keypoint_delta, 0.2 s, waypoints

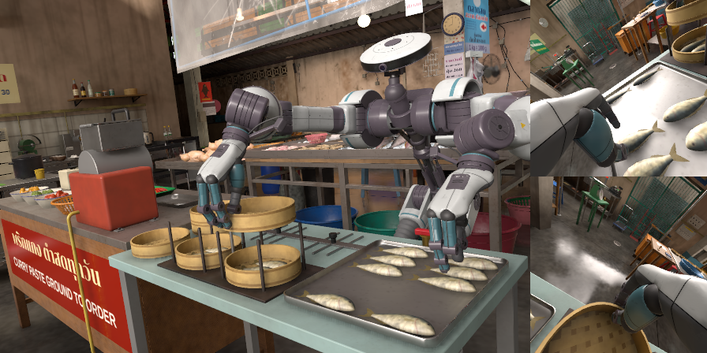R -105 219 877, 1 100 0, -71 1 -71, 0, tips 22 48 153, 31 66 154, 7 67 154. L 321 314 773, -1 100 0, 72 1 69, 20, tips 21 -30 153, 22 -87 155, 9 -54 92. Base. Camera 379, -2 15 99, 99 11 0

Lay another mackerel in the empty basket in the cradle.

R500500500503500503497500497t501524490i498485493m500491495 L500500500496500497502500503t500499500i500500500m500499499 B500500500
